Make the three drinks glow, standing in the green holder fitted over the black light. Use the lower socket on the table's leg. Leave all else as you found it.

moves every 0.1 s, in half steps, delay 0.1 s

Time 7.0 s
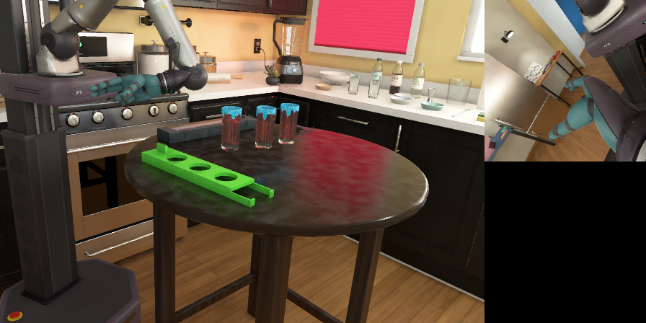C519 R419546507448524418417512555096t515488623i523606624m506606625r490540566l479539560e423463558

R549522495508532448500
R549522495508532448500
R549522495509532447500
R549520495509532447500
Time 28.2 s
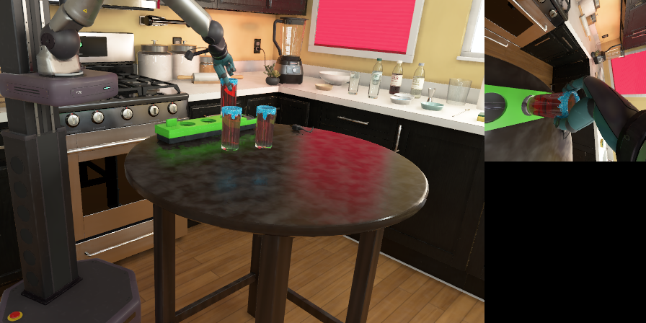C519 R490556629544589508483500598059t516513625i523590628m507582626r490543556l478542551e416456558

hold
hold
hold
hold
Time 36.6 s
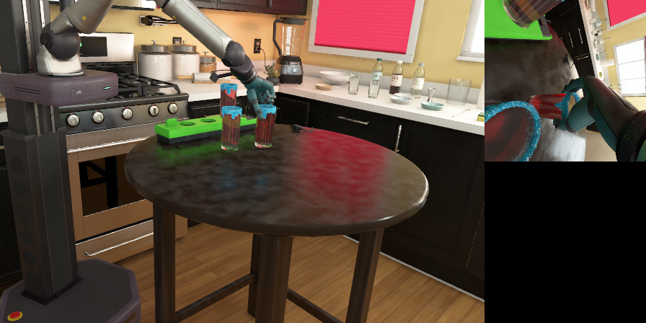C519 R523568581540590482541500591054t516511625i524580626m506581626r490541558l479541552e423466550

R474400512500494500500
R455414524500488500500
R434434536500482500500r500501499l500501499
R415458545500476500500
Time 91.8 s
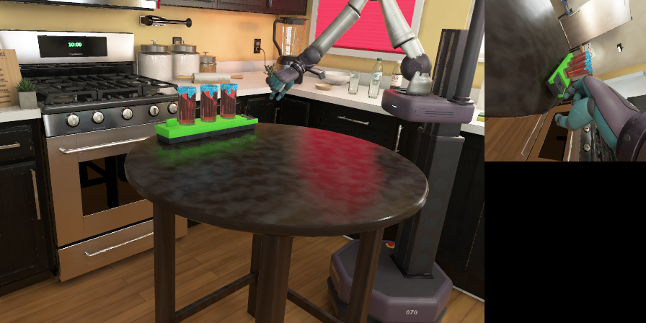C519 R533569662458590508439479424025t515519624i515575625m506543574r490541566l479539560e626461676

R425482467479516490500
R458488482e478518494
Re489510501
R496496499
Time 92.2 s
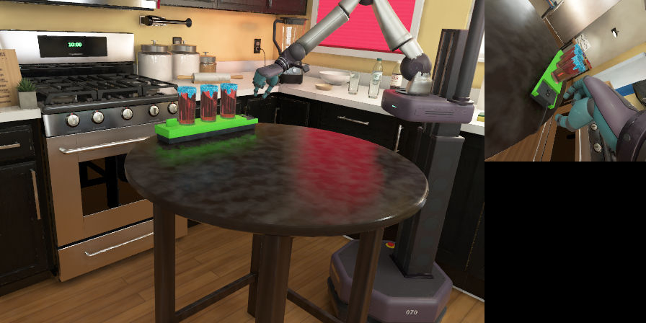C519 R521566657464593501432475432025t515519624i515575625m506543574r490541566l479539560e622465674

hold
hold
hold
Rt504502501i500504501m500500501
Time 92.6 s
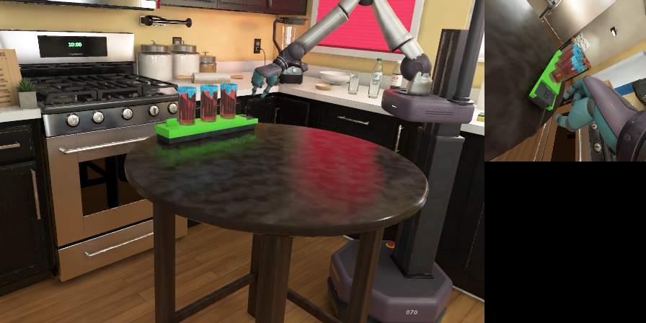C519 R521566657464593501431474432025t515519624i515575625m506543574r490541566l479539560e621465675

Rt527515499i501520499m499499515r500499505l500500501
Rt548536487i504543492m498528545r498509534l499500516
Rt548555469i509558476m497581544r493551553l492521540
Rt522563456i509546474m499602515r493594531l483564536
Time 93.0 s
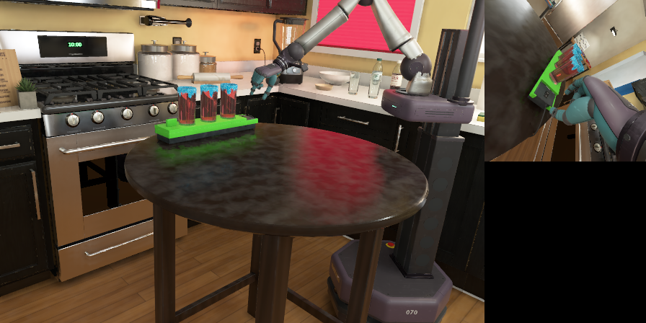C519 R521566657464593501431474432024t554541619i517607622m505554608r489541588l478538569e621465675

Rt494552461i508524481m500577487r495589501l481578511
Rt486530477i504509491m501533482l487561486
Rt495509492i500499501m500507494r500511493l496525485
Rt497494506i494478519m500479512r500494504
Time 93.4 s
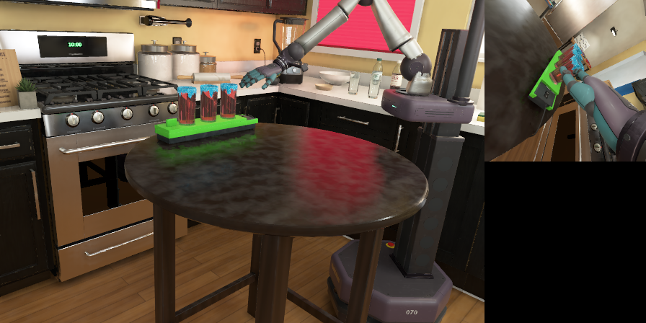C519 R521566657464593501431474432029t560601575i527642598m504647608r483637605l460618590e621465675

Rt493479513i490445530m500431514r502458516l502480512
Rt480465512i493419523m501404481r505417496l511439511
Rt469456501i497429507m502424455r506416460l517423481
Rt472463496i501459497m502466455r505449451l514443462
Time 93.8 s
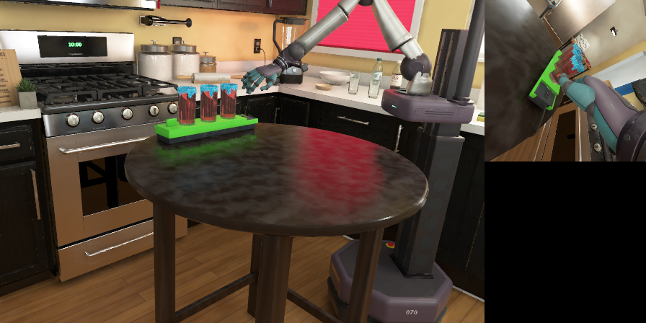C519 R521566657464593501431474432000t546576588i517575629m505560609r487570615l466577603e621465675

Rt480476493i501484496r502486467l509480463
Rt492491497i500496499m500499493l503498483
Rt496497497i500495499r500500494l501500494
R495504496t498498498i500497499
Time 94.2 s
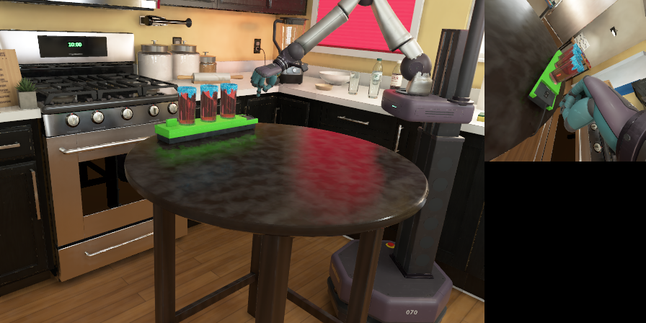C519 R521566657464593501431474432000t523546582i517549625m506544575r490540570l477539561e621465675

R486510485i500499500l501500499
R470522471498502499500r500500499
R452534455
R442548444
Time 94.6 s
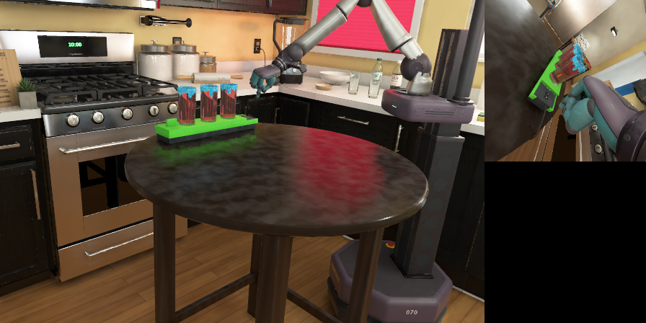C519 R518569654464593501431474432000t521544580i517546624m506543575r490540567l478539560e617468673

R439558442
R448562450
R466560465
R482550481
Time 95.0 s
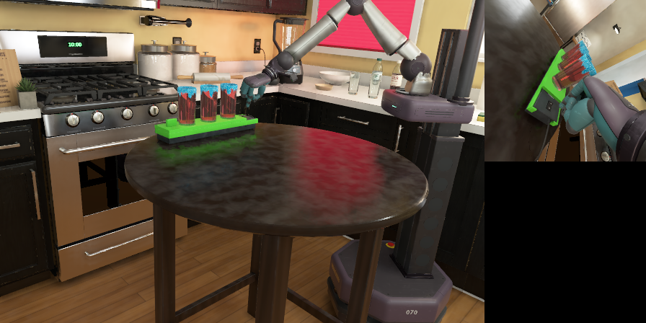C519 R508578645465594501431475433000t521544580i517547624m506543575r490540566l478539560e608478671

R494540492e477534514
R498528499e485524514
Re492516509
R502498501
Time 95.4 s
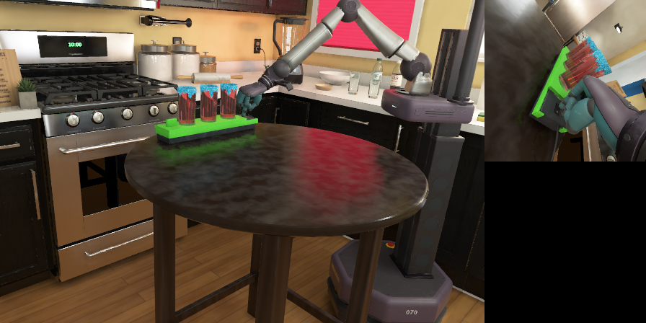C519 R506585643464593501431474433000t521544580i517547624m506543575r490540566l478539560e605482673

R502478501
R506452505
R511424509
R523404520
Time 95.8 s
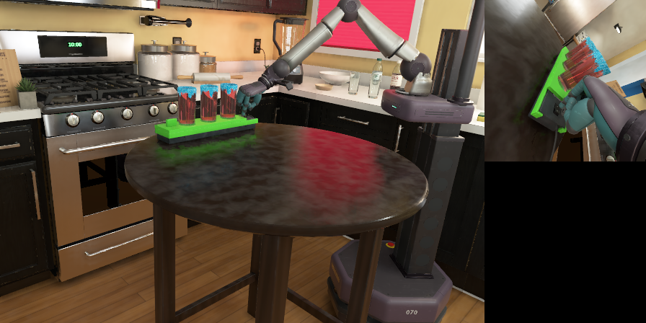C519 R506581644464593501431474433000t521544580i517547624m506543575r490540566l478539560e608478671

R534394527
R544392538
R548394542
R548398545e570438492
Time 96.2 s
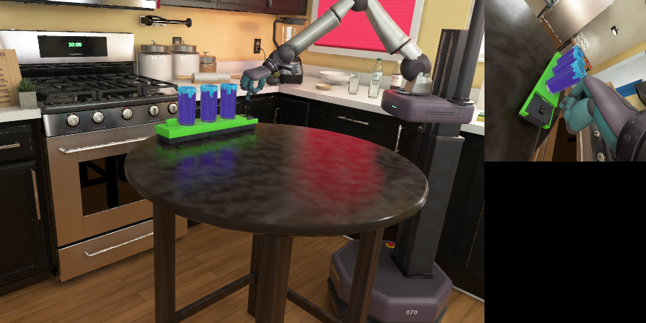C519 R512564648464593501431474433000t521544580i517547624m506543575r490540566l478539560e618466668

R547402544
R542414540
R535430530
R524452521
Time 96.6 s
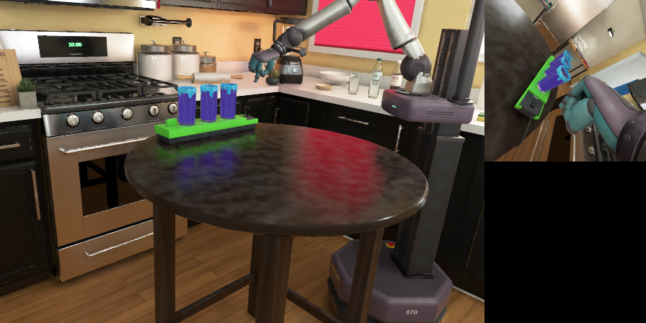C519 R519548655464593501431474433000t521544580i517547624m506543575r490540566l478539560e629458667

R514474512
hold
hold
hold
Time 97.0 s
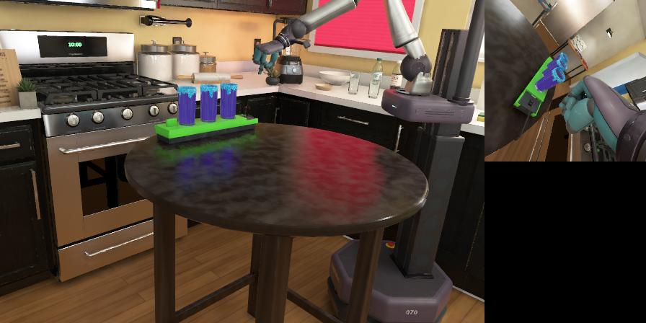C519 R521544657464593501431474433000t521544580i517547624m506543575r490540566l478539560e631456666

hold
Rt500501508i499510503m500500504
Rt498492529i498526505m500501520r500498513l500498505
Rt496468542i501545502m498522541r499508537l500500526
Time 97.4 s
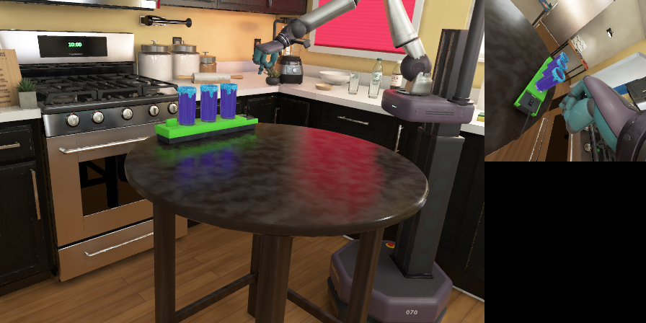C519 R521544657464593501431474433000t521544585i517552626m506543577r490540567l478539560e631456666

Rt495449534i503543499m498555544r497544553l497525546
Rt497454515i505535495m499554528r498561541l493560538
Rt498472500m500537508r499552517l494560517
Rt499489497m500518500r500526501l498541495
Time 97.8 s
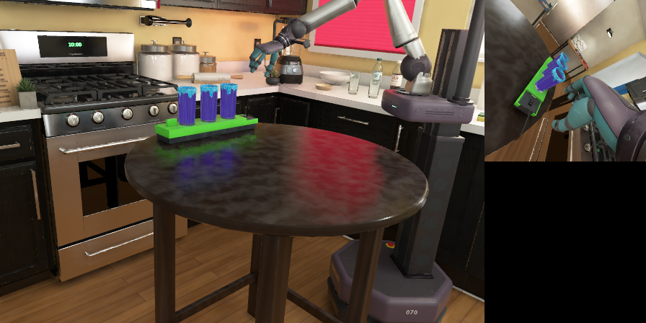C519 R521544657464593501431474433087t516495625i520600626m504594626r488587624l473578610e631456666

Rm500509500r500513498l501513495
Rl500507496
Rt500499500
hold
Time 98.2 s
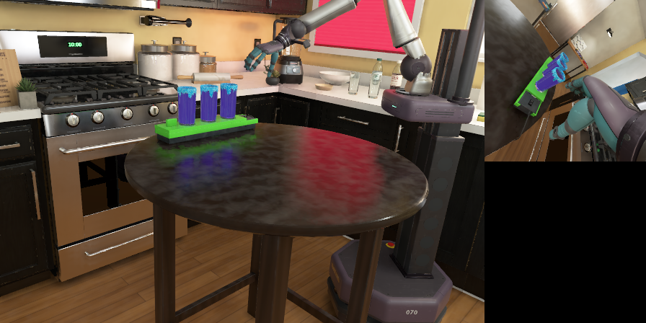C519 R521544657464593501431474433096t515488623i521604625m504606625r488606622l472603603e631456666

hold
hold
hold
hold
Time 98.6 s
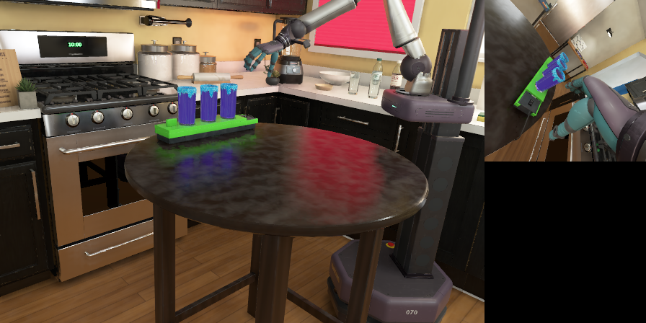C519 R521544657464593501431474433096t515488623i521604625m504606625r488607622l472605602e631456666

hold
hold
hold
hold
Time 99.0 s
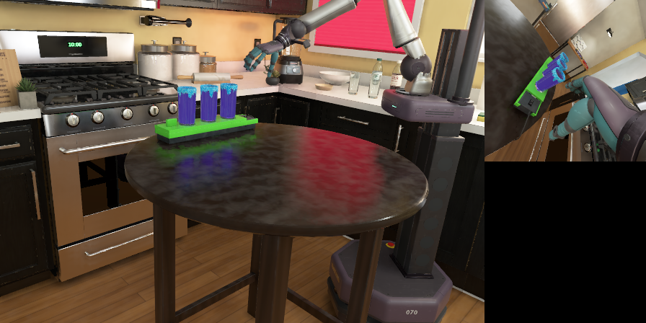C519 R521544657464593501431474433096t515488623i521604625m504606625r488607622l472605602e631456666

hold
hold
hold
hold
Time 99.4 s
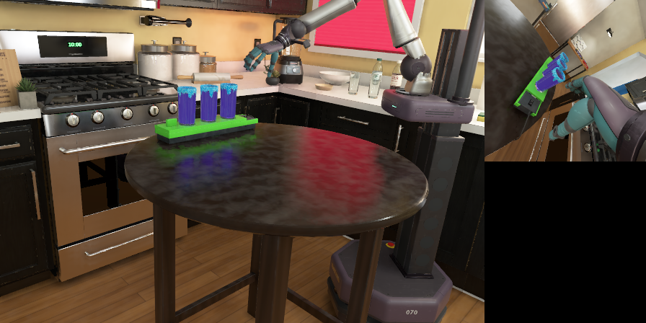C519 R521544657464593501431474433096t515488623i521604625m504606625r488607622l472605602e631456666

done
